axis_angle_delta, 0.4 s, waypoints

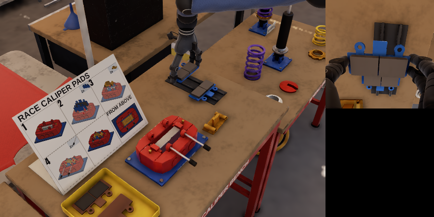R 1013 -242 89, 3 0 -100, 9 -100 0, 126, tips 0 -77 177, 15 72 178, -15 72 179. Base. Camera 220 689 1000, 52 -52 -68, -72 -69 -2

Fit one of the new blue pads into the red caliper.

position: -6.6 12.7 3.7; rotation: 0.11 -0.99 -0.01 13.3; gripper: 11.1; thumb: 0.0 3.1 0.2; index: 0.0 -2.7 0.1; middle: 0.0 -2.5 0.1
base: 0.0 0.0 0.0
